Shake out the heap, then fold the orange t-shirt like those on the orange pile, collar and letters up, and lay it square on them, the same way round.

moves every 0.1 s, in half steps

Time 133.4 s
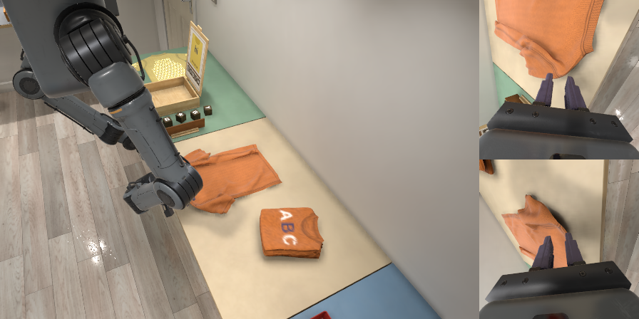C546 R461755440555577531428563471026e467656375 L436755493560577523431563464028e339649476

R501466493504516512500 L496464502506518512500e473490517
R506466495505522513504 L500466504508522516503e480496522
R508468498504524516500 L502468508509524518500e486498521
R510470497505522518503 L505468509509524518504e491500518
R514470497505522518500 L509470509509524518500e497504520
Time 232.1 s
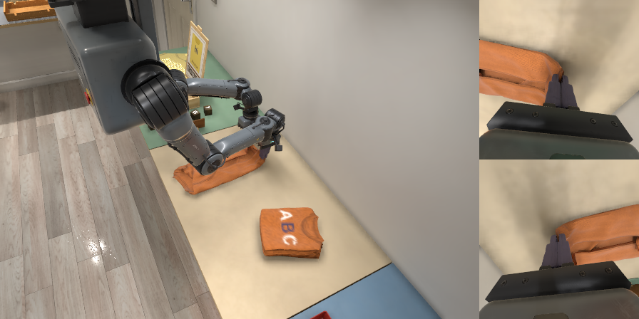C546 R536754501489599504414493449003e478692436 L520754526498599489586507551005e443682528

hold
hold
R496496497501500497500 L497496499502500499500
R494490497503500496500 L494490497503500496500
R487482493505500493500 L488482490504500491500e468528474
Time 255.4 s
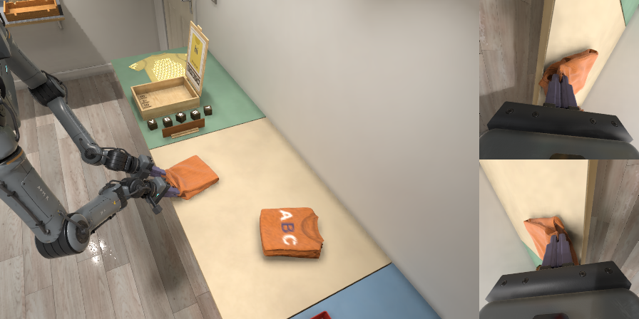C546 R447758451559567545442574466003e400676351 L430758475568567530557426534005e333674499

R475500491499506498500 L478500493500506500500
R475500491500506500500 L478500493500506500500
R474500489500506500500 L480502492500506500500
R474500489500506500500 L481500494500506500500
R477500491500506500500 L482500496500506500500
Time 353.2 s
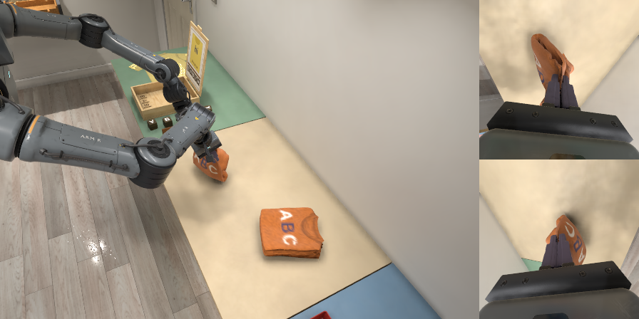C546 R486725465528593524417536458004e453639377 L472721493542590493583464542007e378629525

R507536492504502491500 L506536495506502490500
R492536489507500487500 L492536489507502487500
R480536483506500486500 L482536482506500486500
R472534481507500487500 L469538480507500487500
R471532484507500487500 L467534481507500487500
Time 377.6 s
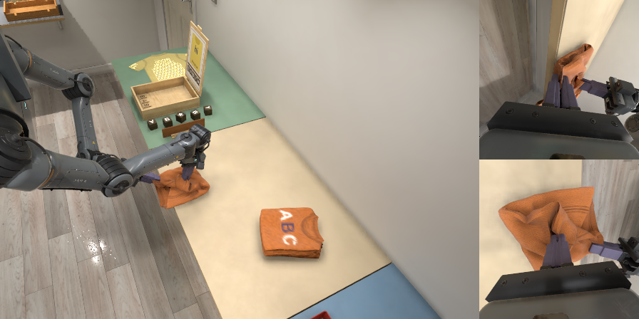C546 R454753467472595486419469450002e411688408 L427761469585551514548415523007e349685522

R497476490513480486500
R497480490514478484500e470536459
R495482491514478484500
R490486489510476486500
R494490488508474489500
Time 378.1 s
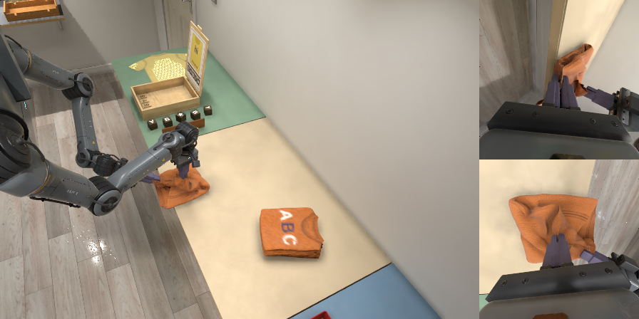C546 R453748464488599493429487431002e402697398 L426761469585551514548415523007e349685522

R495492487506472490500
R494492485506472490500
R492494484506472490500
R491494482506472490500
R493494481506472490500
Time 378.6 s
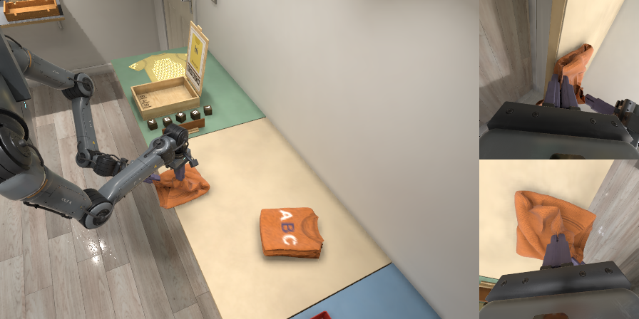C546 R451746459500600498449498414002e398702390 L426761469585551514548415523007e349685522

R493496481506474490500
R492498484505476493500
R493500486505480493500
R495498491504486495500
R496500493501490497500
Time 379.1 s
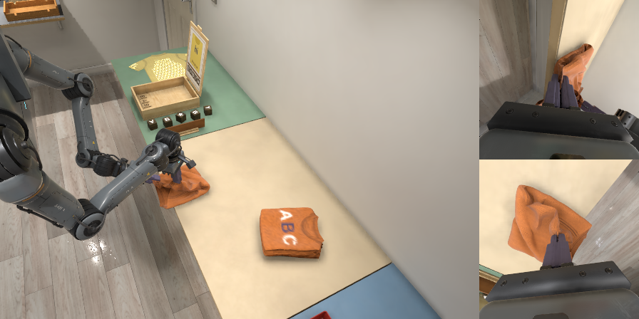C546 R449745456506600503466505406002e393705382 L426761469585551514548415523007e349685522

hold
hold
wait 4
R498500496502496499500
R496500493501492497500
R494502488500486496500
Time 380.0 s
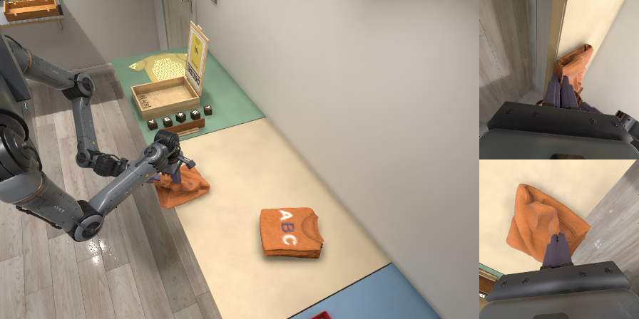C546 R448745455507600503470505405002e392705381 L426761469585551514548415523007e349685522

R490504485500480496500
R487506480499474494500
R485508476498470492500
R486510478501470493500
R486512478501470493500
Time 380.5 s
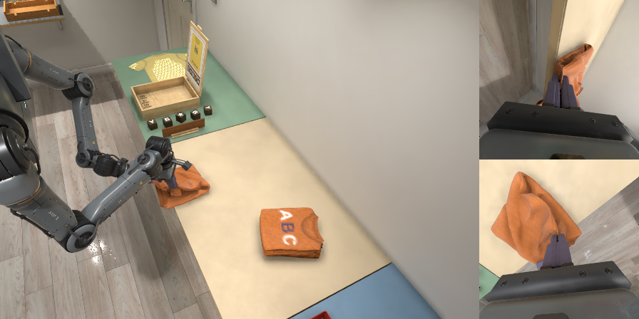C546 R445747449513599505495506400002e389707373 L426761469585551514548415523007e349685522

R486512478501470493500
R487512480499472494500
R487516480497474495500
R485516481497476495500
R487518480499480494500
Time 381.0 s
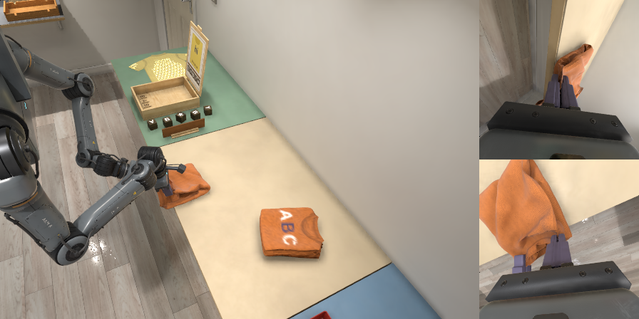C546 R441751443517598508521504402002e386708364 L427761470585551514548415523007e349685522

R490516485500484496500
R493512490499488498500
R495508496499492498500
R499504498
hold
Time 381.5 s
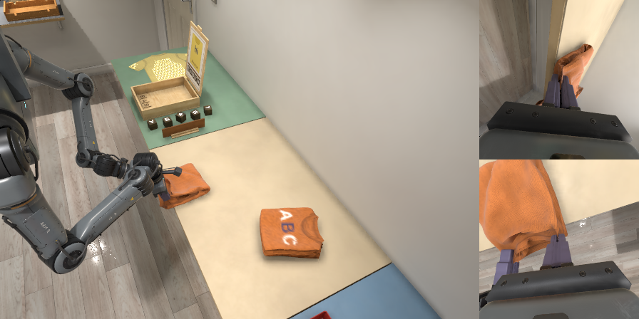C546 R439754441519598509531503405002e386707358 L426761469585551514548415523007e349685522

hold
hold
hold
R499500498 Le493504499
R498502496500498500500 L500500500501500497500
R495506496499496498500 L496500500503500494500e484516490
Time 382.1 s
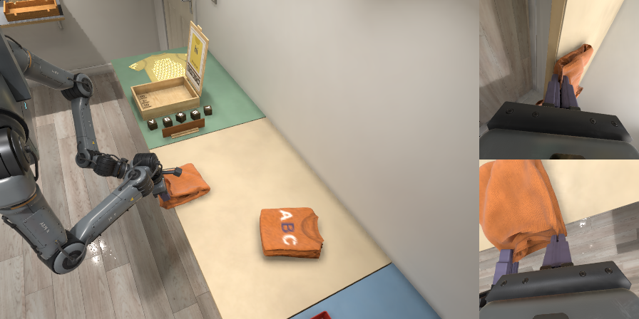C546 R439754441519598509532503405002e386707358 L426761470585551514547415523007e348685521

R495510494500496496500 L496500500503500489500e479520486
R492510493500496496500 L494502501505500488500
R491510496501494497500 L493500499507500487500e483520480
R491510496501494497500 L491502500507500487500
R487510496501496497500 L488502502505500488500e476520481
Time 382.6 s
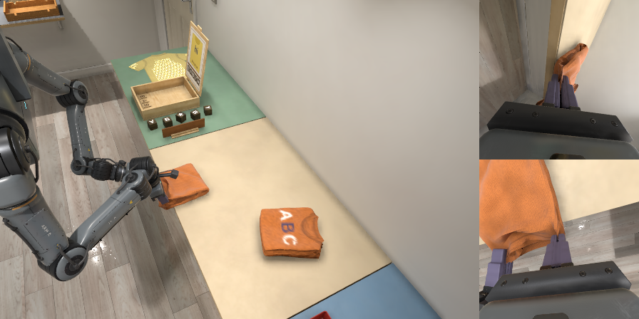C546 R437757439522597510536502407002e389706352 L425761470590541516538409519007e344691516

R486508498503498496500 L487500500505500488500e474520484
R487506500 L486502503505500488500e476518483
R487506500501498497500 L487502500503500489500e478516484
R488504502 L487500500504500491500e479512486
R491502500 L489500501e482510491
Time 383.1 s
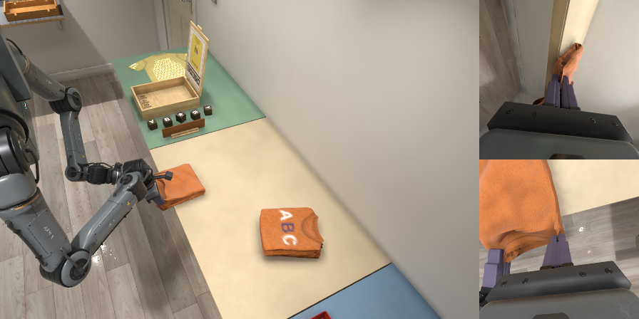C546 R433759439524596512537502407002e394705347 L421762470593531518529405515007e337695512

R494502501 L494500501501500497500e484506495
R496502502 L496500502501500497500
hold
hold
hold
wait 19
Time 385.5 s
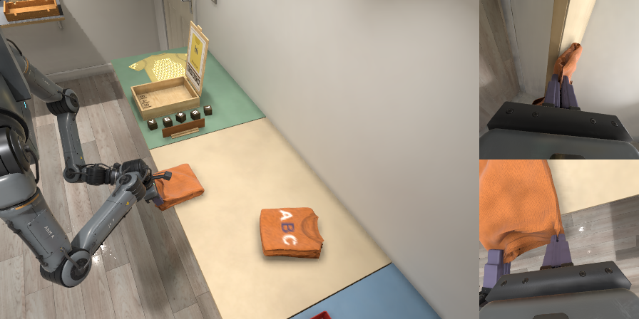C546 R433759439524596512537502407002e394705347 L420762470594530518527405514007e335696512

R500500500499500498510
hold
hold
hold
R499500498500500500506
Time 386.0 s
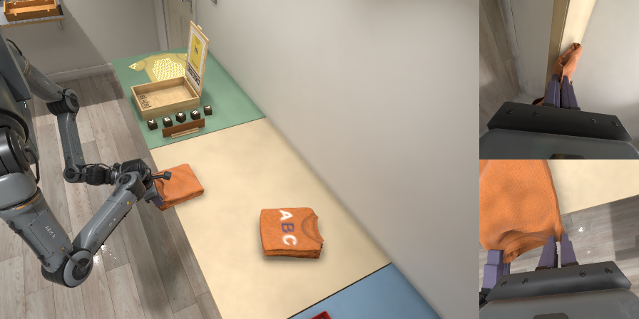C546 R433759439525596511537501407012e395705347 L420762470594530518527405514007e335696512

hold
R500500500
hold
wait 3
R497496499502502499500
R494492497504506500500
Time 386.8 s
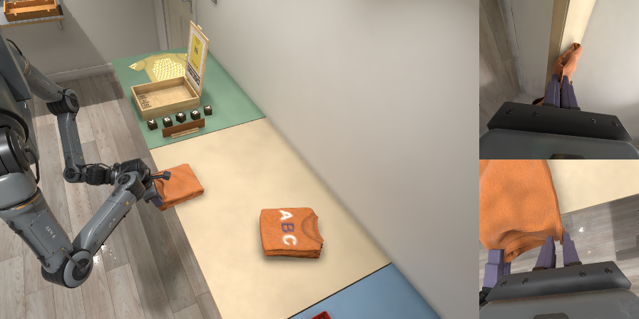C546 R432758439526596512536502407018e395705346 L420762470594530518527405514007e335696512

R489486492506512499500
R486482491509518495507 L500500500
R485482492511522494500
R486488491513524495511
R485494492517524498500
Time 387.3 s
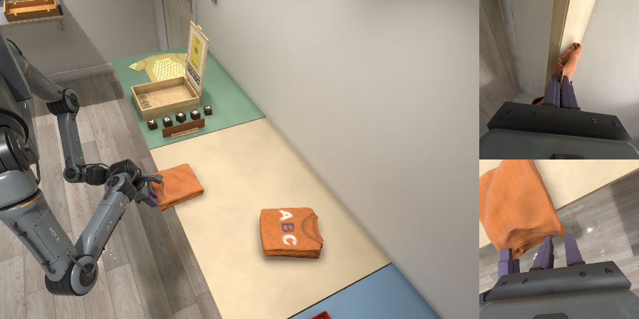C546 R428754437532593517518511402029e402701339 L420762470594530518527405514007e335696512

R486498494521522498508e546472463
R486500494521520498500e553468468
R487500493520520499505e563464478
R489498497521520498500e569460489
R489498497521520498504e568460501
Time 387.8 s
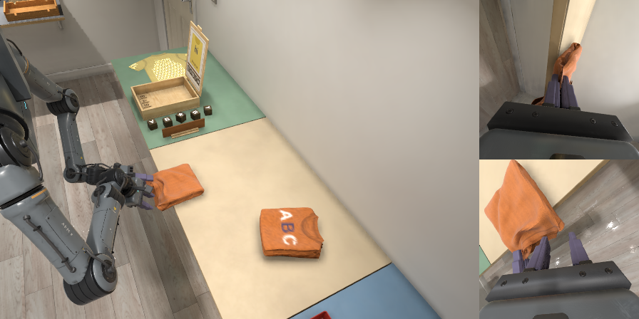C546 R425754435538588528499531405042e418692332 L420762470594530518527405514007e335696512

R488502495520520499500e565464511
R490502494520520499504e559470523
R491500496521520498500e548478531
R491502496521520498505e536486540
R491502496520520499500
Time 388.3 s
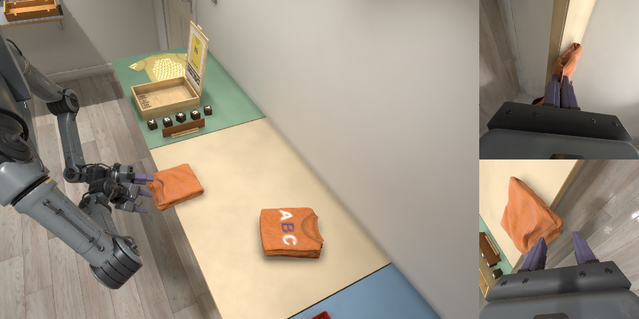C546 R422754434545581537482549415051e432684339 L420762470594530518527405514007e335696512

R493500495520520499504
R494500497520520499500
R494502497521522496504
R495502498521522496500e468532521
R495502498521520498506e456534498
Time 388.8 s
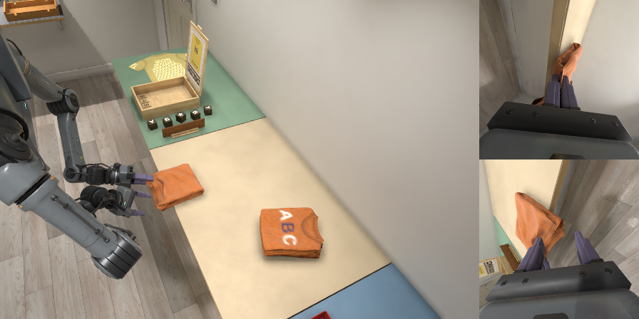C546 R421754433554572543467565432064e430689346 L420762470594530518528405514007e335696512

R494502497522518495500e449532484
R495502498523514492507e450528481
R496506500525512492500e452522478
R497510499527510491507e453520479
R494512501527510491500e450520483
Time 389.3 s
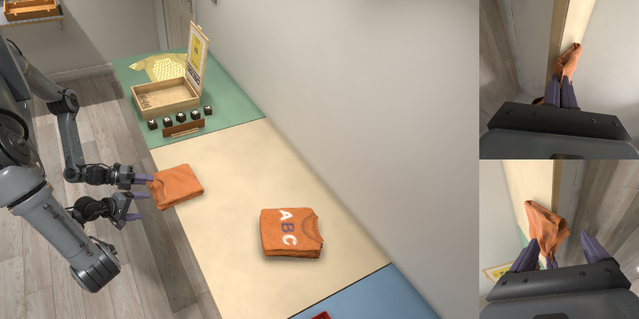C546 R419756433565557551465581453079e417696341 L420762470594530518528405514007e335696512

R494514501526510493507e451520487
R495516503526510493500e448518491
R496518502527510491506e446518496
R496520502527510491500e445520502
R499518503525510492500e445520506
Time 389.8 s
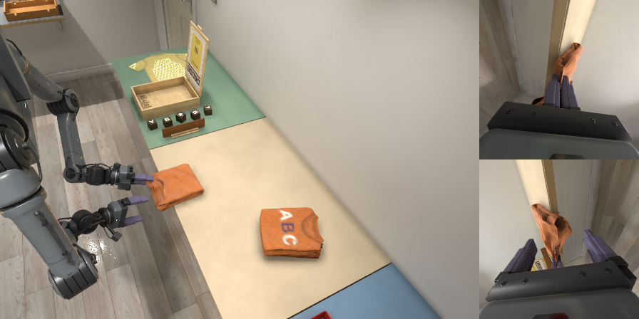C546 R418761433574538556469593479092e402701339 L420762470594530518528405514007e335696512

R502518504520508487500e443518512
R505520504517504480500e443516521
R505522506514500475500e443516530
R508522507513500473500e442516540
R508522507510500477500e443514546
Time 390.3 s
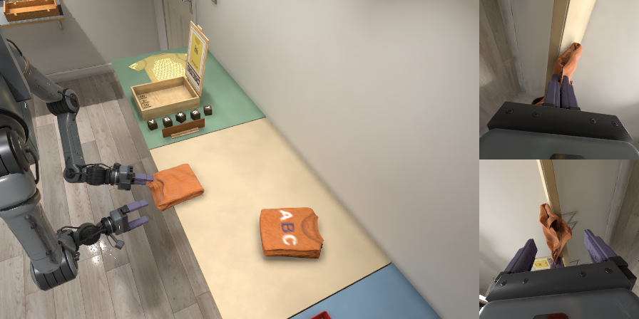C546 R420766435580513558489599494092e386706346 L420762470594530518528405514007e335696512

R505520506509500482500e450510547
R505516504507500487500e463506537
R504510503503500494500e476504524
R503504501501500497500
hold
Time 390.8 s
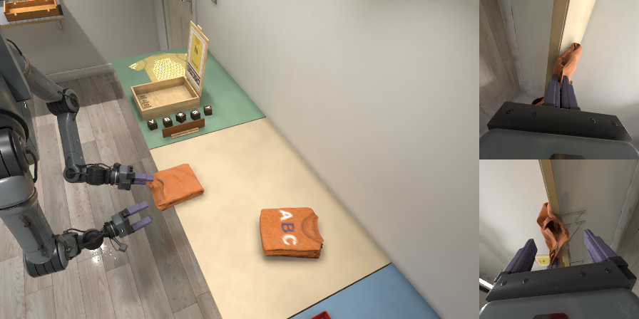C546 R421769436581503559497600499092e377707355 L420762470594530518527405514007e335696512

hold
L500500500
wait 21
R504498500
R510494502
R517490507500502500500e501498488
R525486509e497498486
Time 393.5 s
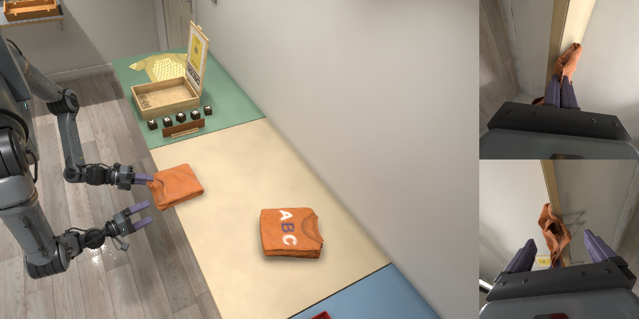C546 R423768436581503558497600498092e378707354 L420762470594530518527405514007e335696512

R530488514500502500500e500498491
R535492515e502500499
R537496519e505502504
R535498520e509502509
R533498519
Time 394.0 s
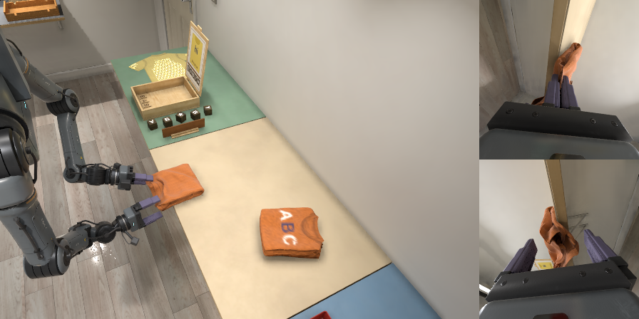C546 R432766441582503557497600499092e379707354 L420762470594530518527405514007e335696512

R527500517
R520500512
R511500508500500500490
hold
R501500502500500500478
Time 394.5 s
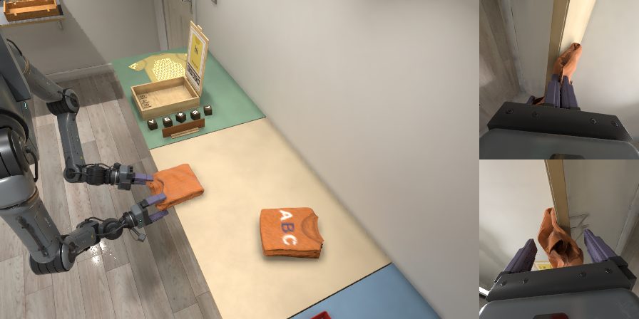C546 R437766444582503557497600499092e381708356 L420762470594530518527405514007e335696512

R500498500
R500496500500500500473
R500496500
R500496500500500500490
R500494500
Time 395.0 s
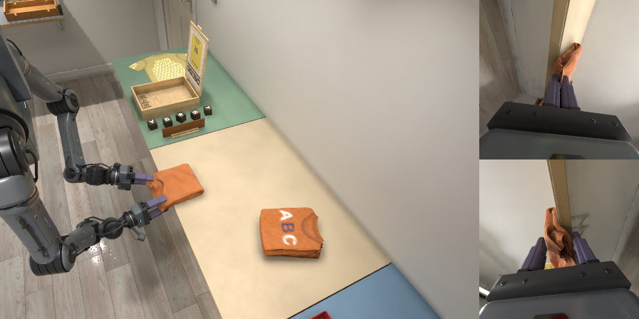C546 R437765444582503557497600499048e382707355 L420762470594530518527405514007e335696512

R500494500500500500490
R500496500500500500490
R500496500500500500490
R500496500500500500490
R500498500500500500490
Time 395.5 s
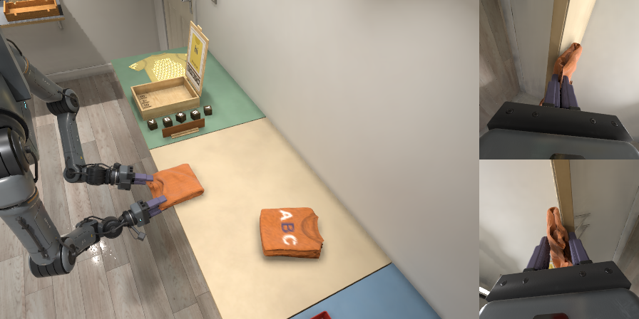C546 R437764444582503557497600499038e382707354 L420762470594530518527405514007e335696512

R500498500
hold
R500498500500500500490
R500500500500500500490
R500500500500500500491
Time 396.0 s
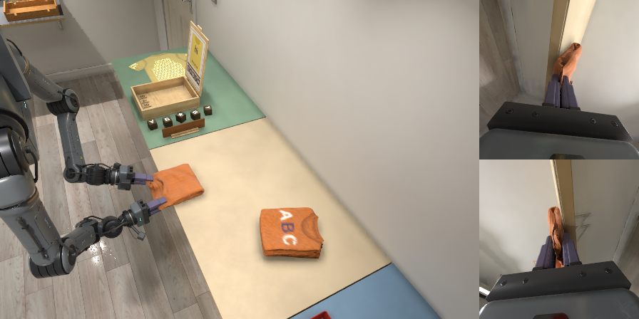C546 R437763444582503557497600499018e382707354 L420762470594530518527405514007e335696512

R500500500500500500491
R500500500500500500495
R500500500500500500495
R500500500500500500495
hold
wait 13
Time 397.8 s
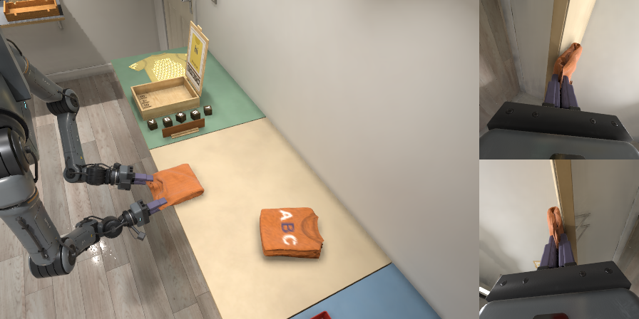C546 R437763444582503557497600499008e382707354 L420762470594530518527405514007e335696512

R500496500499500503500 L500498500
R500492500497500506500 L500494500499500503500e489500506
R502488499496500509500 L503488501498500505500e484496513
R503482501493500513500 L503482501497500506500e487492518
R504478503491500518500 L504476503497500506500
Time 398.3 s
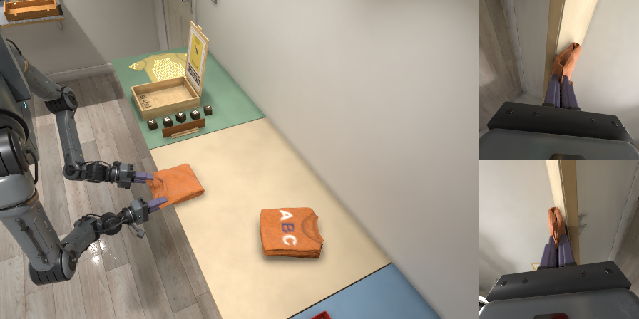C546 R437761444581511557490599495008e385706348 L420759470593533517531406515007e333695514

R507474501491500521500 L507472505497502506500
R508472503489500522500 L509472504497502506500
R509472504491500521500 L510474506497500506500
R509474504491500521500 L512474505496500509500
R512474505489500522500 L513472507496502509500
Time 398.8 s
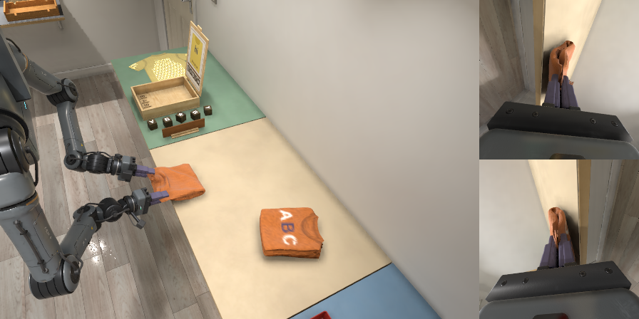C546 R439753445577533555470594485008e391703338 L423752472590541515538409519007e333690521

R513474507489500522500 L514472506495502507500
R510476506491500521500 L514474506496500509500
R512474505491500521500 L516474505494500514500
R517474507491500521500e530494498 L518474509491502518500
R522472511491500523500 L522472511491502521500
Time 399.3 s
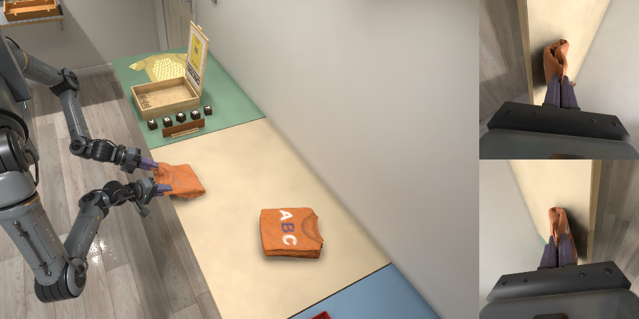C546 R443746447568553550452585477008e397701336 L427744473585552512548416523007e334684529

R522472511490500523500 L524470512489500522500
R522474511489500522500 L525472509489500522500
R523476513489500522500 L523474510489500522500
R522478511489500522500 L524476512489500522500e499478519
R522480511491500521500 L523480513490502523500
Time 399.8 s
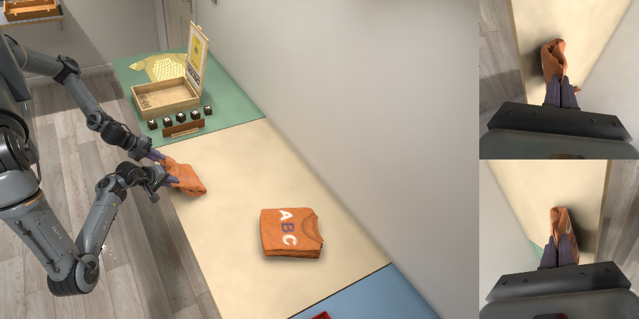C546 R449739450555571544436570469008e403701339 L434737477573568506564430532007e334675537

R519482510491500521500 L522482511490502523500
R518486509489500522500 L519488510490500523500
R517488507490500523500 L516490510490500523500
R517488507491500523500 L516488510490502523500
R515490508491500521500 L516490510490502523500
